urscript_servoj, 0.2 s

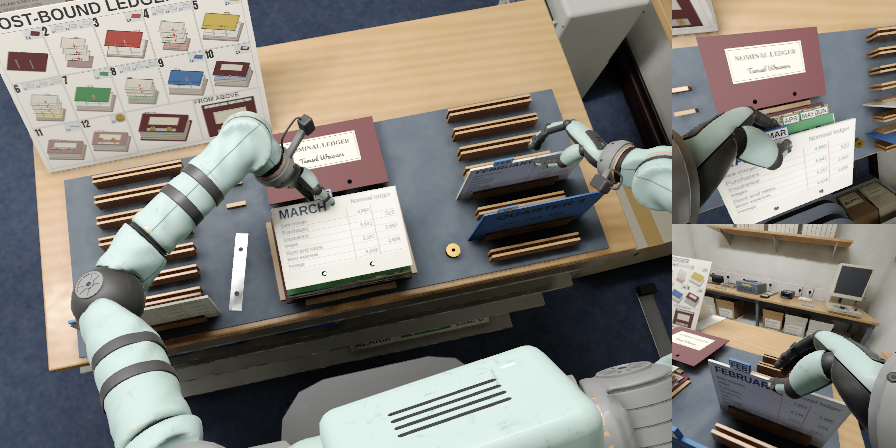R joints 11 90 -32 112 100 -15 35, 436 -336 159, 14 61 -78, 99 -9 11, 14, tips 13 26 105, 18 52 105, 3 52 106. L joints 61 33 -59 79 123 -92 111, 432 8 121, -66 -63 -41, -47 -9 88, 0, tips 16 -45 97, 18 -55 106, 3 -53 105. Torso joints 376. Base. Camera 57 90 1132, 32 -8 -95, -21 -98 1
servoj([0.1944, 1.5674, -0.5654, 1.9608, 1.7367, -0.2629, 0.6067]) # right
rq_move(211) # right
set_thumb([0.013, 0.026, 0.105]) # right
set_index([0.018, 0.052, 0.105]) # right
set_middle([0.003, 0.052, 0.106]) # right
servoj([1.0559, 0.5761, -1.0301, 1.3767, 2.1473, -1.6075, 1.9288]) # left
rq_move(255) # left
set_thumb([0.016, -0.045, 0.097]) # left
set_index([0.018, -0.055, 0.106]) # left
set_middle([0.003, -0.053, 0.105]) # left
set_torso([0.376])
set_base([0.000, 0.000, 0.0000])

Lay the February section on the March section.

servoj([0.1906, 1.5350, -0.5834, 1.9438, 1.7007, -0.2516, 0.6020]) # right
rq_move(210) # right
servoj([1.0456, 0.5674, -1.0322, 1.3610, 2.1365, -1.5999, 1.9118]) # left
set_thumb([0.018, -0.056, 0.089]) # left
set_index([0.018, -0.047, 0.105]) # left
set_middle([0.003, -0.047, 0.103]) # left
set_base([0.000, 0.000, -0.0001])
